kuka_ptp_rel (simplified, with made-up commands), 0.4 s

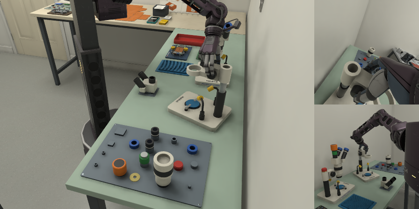R joints -13 116 -34 73 91 -67 136, 251 -703 222, 14 -21 -97, -83 -56 0, 66, tips 12 0 105, 20 79 105, 5 79 105, -8 36 47, -19 35 42. Torso joints 692. Base. Camera -270 -1376 651, 32 74 -59, 92 -39 0

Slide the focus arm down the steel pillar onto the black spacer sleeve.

PTP_REL {A1 -0.91, A2 -0.96, A3 0.52, A4 -0.07, A5 -0.80, A6 0.47, A7 0.86}
GRIP(51.1)
SET_thumb({thumb_x 1.2, thumb_y -0.9, thumb_z 0.0})
